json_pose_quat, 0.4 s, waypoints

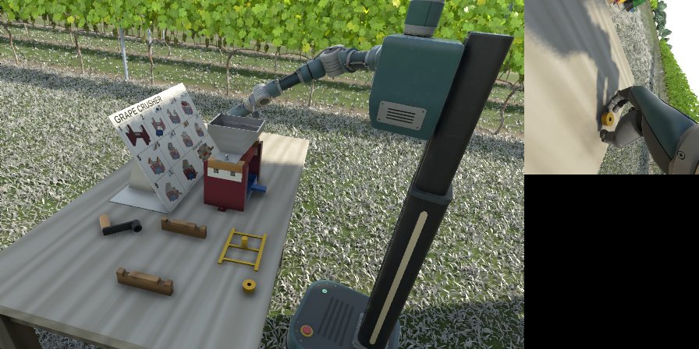R 716 -286 800, 17 -37 -91, 90 44 -1, 44, tips 15 17 124, 24 76 125, 6 77 126, -10 40 66, -21 39 60. Base. Camera 4 902 1325, 37 -79 -48, -88 -47 8
{"arm": {"position": [0.716, -0.286, 0.800], "rotation": [0.173, 0.518, 0.830, -0.113], "gripper": 0.044, "thumb": [0.015, 0.017, 0.124], "index": [0.024, 0.076, 0.125], "middle": [0.006, 0.077, 0.126], "ring": [-0.010, 0.040, 0.066], "little": [-0.021, 0.039, 0.060]}, "base": [0.000, 0.000, 0.000]}

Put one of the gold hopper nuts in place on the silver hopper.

{"arm": {"position": [0.716, -0.286, 0.798], "rotation": [0.174, 0.517, 0.830, -0.112], "gripper": 0.031, "thumb": [0.015, 0.025, 0.124], "index": [0.024, 0.068, 0.125], "middle": [0.006, 0.068, 0.126], "ring": [-0.010, 0.040, 0.067]}}
